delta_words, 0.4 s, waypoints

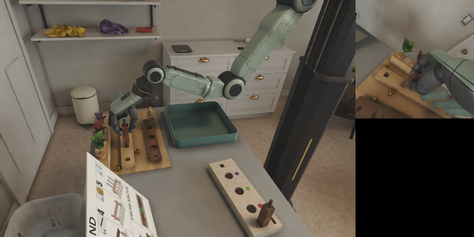R -193 551 726, 0 100 0, -97 0 -23, 19, tips 20 36 148, 31 75 150, 8 74 150, -13 50 70. Base. Camera 671, 2 56 83, 100 -3 0

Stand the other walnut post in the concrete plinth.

R right 51 up 26 near 13 ccw 1 close 15t501513496i499494498m500493497r500501498 B500500500
